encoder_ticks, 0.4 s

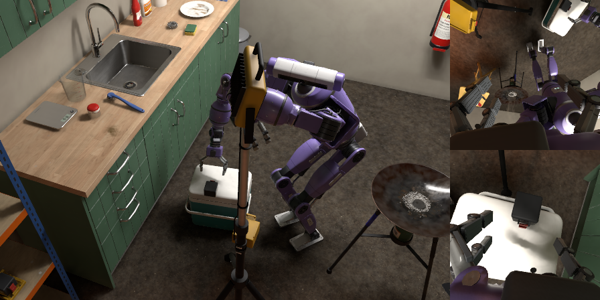R joints 64 69 -99 74 -153 -16 -149, 463 -334 433, 30 45 -84, 83 -56 0, 128. L joints 168 75 -109 87 -41 115 -132, 493 197 1206, -32 0 -95, 0 -100 0, 128. Torso joints 327. Camera 1141 1340 2418, -29 -65 -70, -91 41 0
2776,2830,926,2886,313,1870,348,128,3965,2899,811,3042,1582,3360,543,128,327

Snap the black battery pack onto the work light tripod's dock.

2786,2748,931,2819,320,1894,361,108,3965,2899,811,3043,1582,3360,543,128,327
